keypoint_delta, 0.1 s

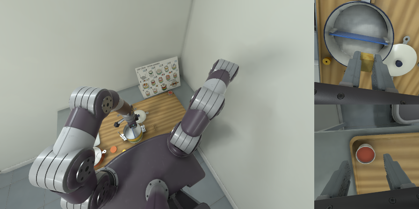R 275 796 363, -1 100 0, -85 -1 -53, 60. L -170 734 286, 0 100 0, -42 0 91, 23. Base. Camera 887, 0 85 53, 100 0 0

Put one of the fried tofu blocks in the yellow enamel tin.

R502502501503498501503500501 L499500500503500496499500504 B500500500
